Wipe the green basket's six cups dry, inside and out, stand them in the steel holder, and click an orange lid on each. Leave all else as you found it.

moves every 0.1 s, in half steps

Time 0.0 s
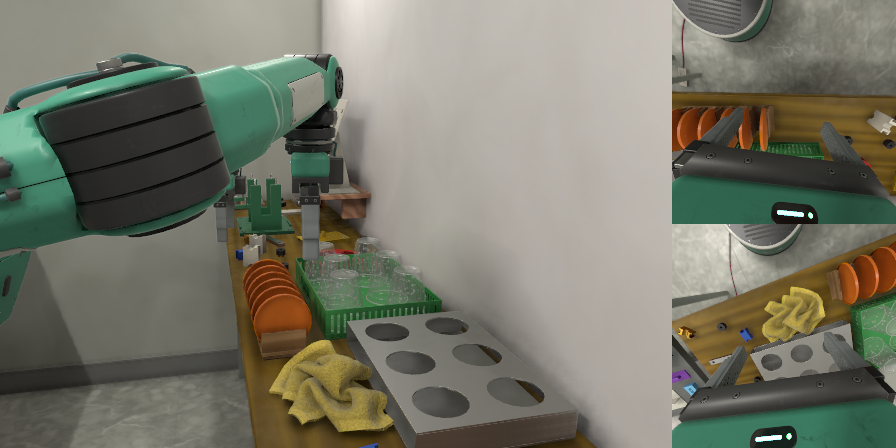C514 R493552432499600500494500600110e468509344 L443573532499600500493500600110e364532579

R498498498 L498498498
R498496498 L498494498
R498490498e500492504 L498488498e504490500
R498480498e500482502 L498480498e504480500
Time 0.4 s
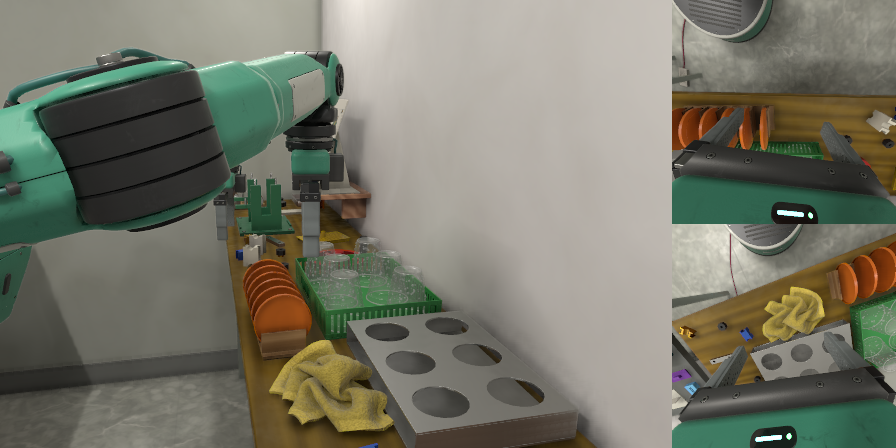C514 R493550432499600500494500600110e468508344 L443572532499600500492500600110e364531579

R498472496e502474502 L498470498e504470500
R498464496e502468502 L498464498e504464500
R498456498e500460504 L498456498e504456500
R498450498e500456504 L498450498e504456500
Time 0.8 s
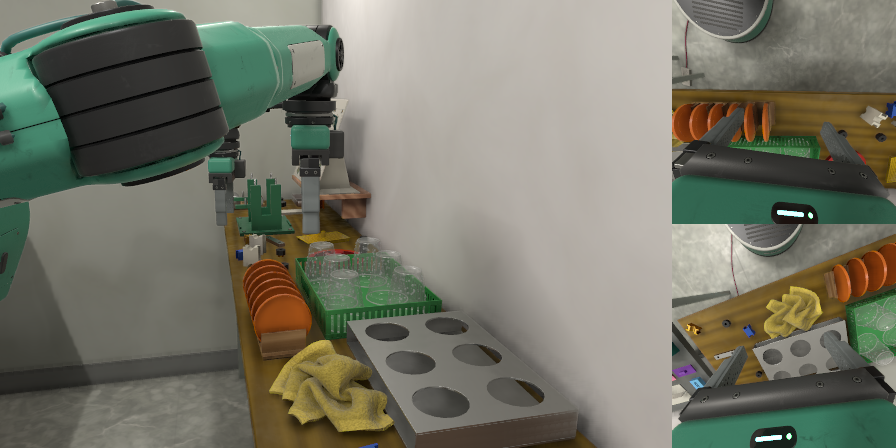C514 R493542432499600500494500600110e468500344 L443563533499600500493500600110e364523579

R498444498e500454504 L498444498e506456500
R498448498e500456504 L498450496e506454500
R498452498e500456504 L498452496e504454500
R498456498e500458502 L498454498e504456500
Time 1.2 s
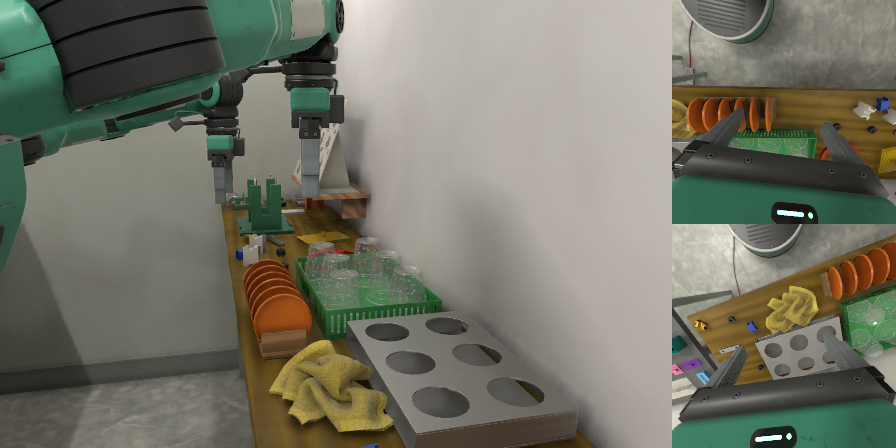C514 R493531432499600500494500600110e468490344 L443552532499600500493500600110e365513579

R498458498e500460502 L498456498e504456500
R498456496e500460502 L498454498e504456500
R498458496e500462502 L498456498e504460500
R496460498e500464504 L498462498e504462500
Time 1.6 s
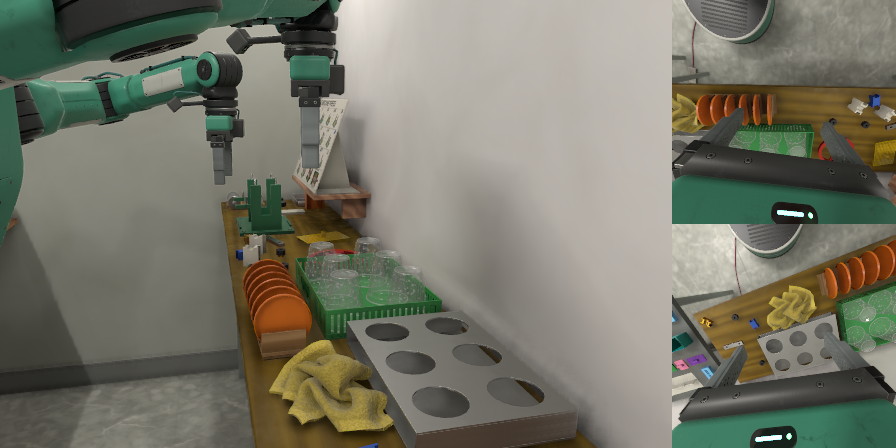C514 R493522432499600500494500600110e468480344 L443543532499600500493500600110e365504579

R496462498e502466504 L498462498e504462500
R498458498e502462504 L498458496e504460500
R498456496e500458502 L498456496e504456500
R498456496e500460504 L498454498e504456500
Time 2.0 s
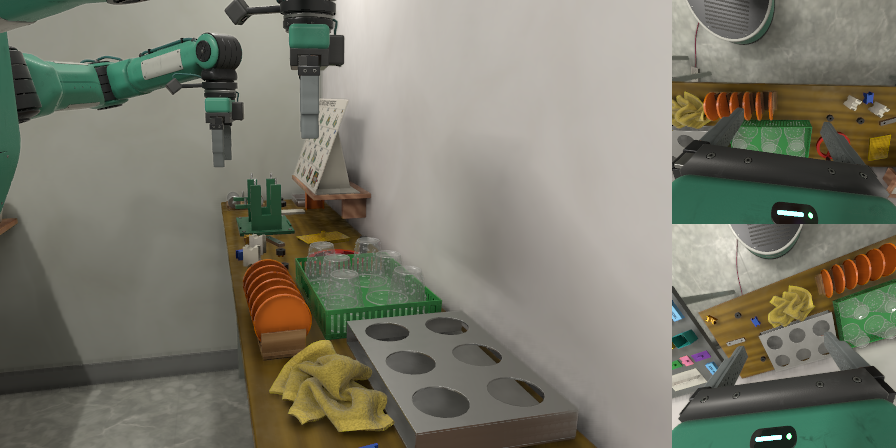C514 R493513432499600500494500600110e468471344 L443534532499600500493500600110e365495579

R498458498e500464504 L498456498e504460500
R498462498e500466504 L498462498e504462500
R498462498e500464504 L498462498e504462500
R498462496e502466502 L498462496e504464500
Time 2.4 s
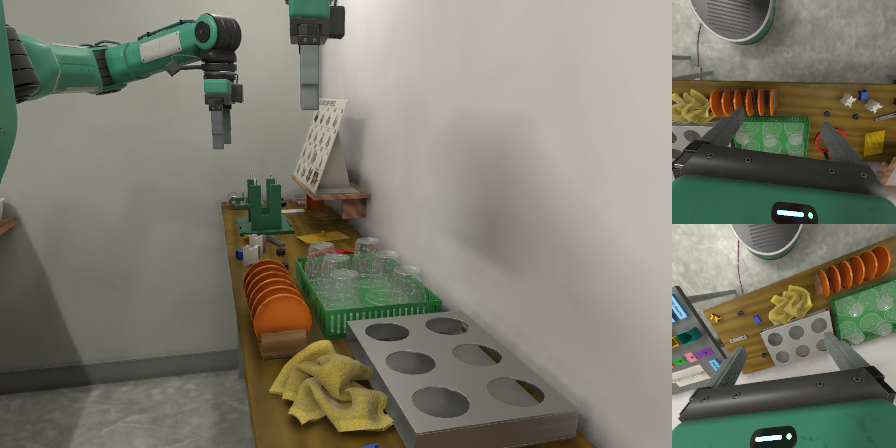C514 R493504432499600500494500600110e468463344 L443525533499600499493500600110e365487579

R498458496e502464504 L498458496e504460500
R498458496e500460504 L498458498e504456500
R498460498e500460504 L498458498e504458500
R496460498e500464504 L498458498e504460500
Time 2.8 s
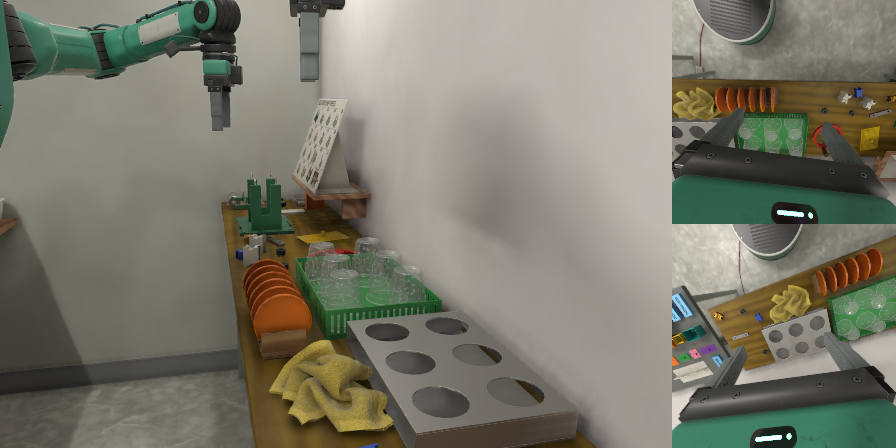C514 R493495432499600500494500600110e468454344 L443517532499600500493500600110e365478579

R496460498e500466504 L498462498e504462500
R498464498e500468504 L498462496e504464500
R498466496e502468504 L498466496e504466500
R498472496e502470502 L498472498e502464500
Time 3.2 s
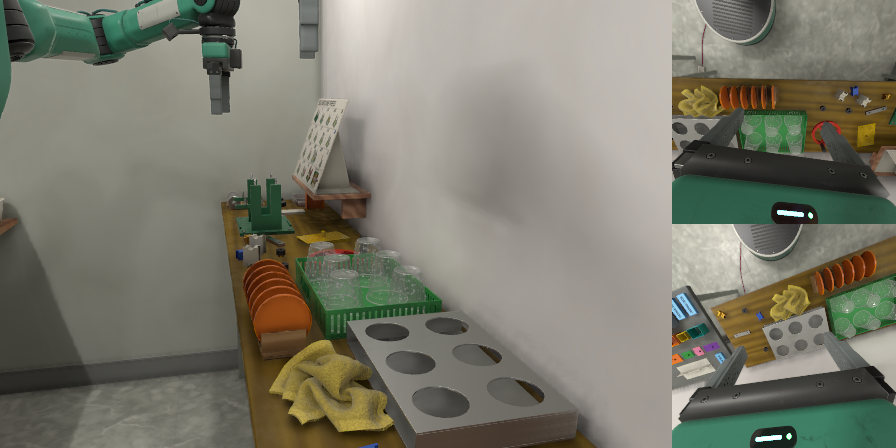C514 R493488432499600500494500600110e468446344 L443509532499600500493500600110e365470579

R498482496e502480502 L498482498e502472500
R498492498 L498490496
hold
L498496498
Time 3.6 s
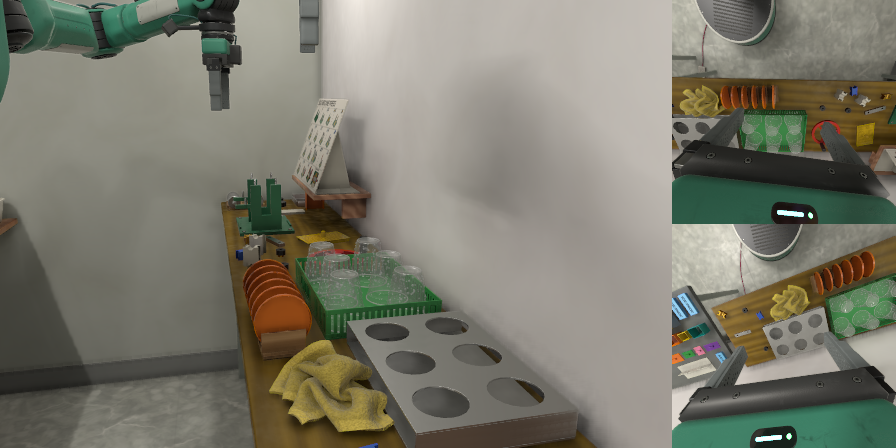C514 R493487432499600500494500600110e468444344 L443508532499600499493500600110e364466579

hold
hold
hold
B504503500
B513508501
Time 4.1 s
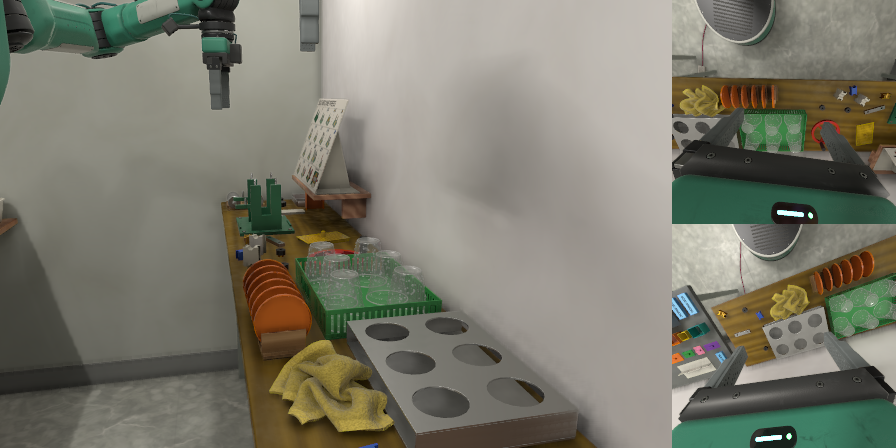C514 R494486433500600500494500600110e469443345 L444507533499600500493500600110e365466579

B525515503
B534521504
R508504505 B541525504
B547529505
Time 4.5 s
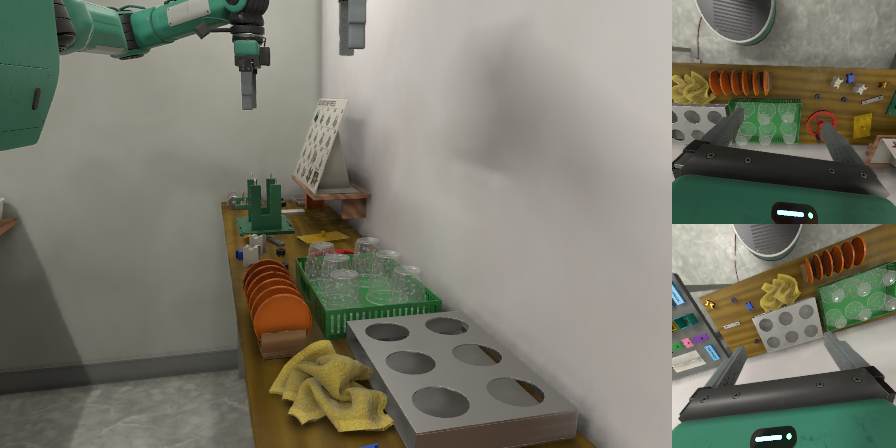C514 R507487444499600500493500600110e483444356 L456508543499600500491500600110e377466589

B549530506
B548530505
B545528505
B540524504
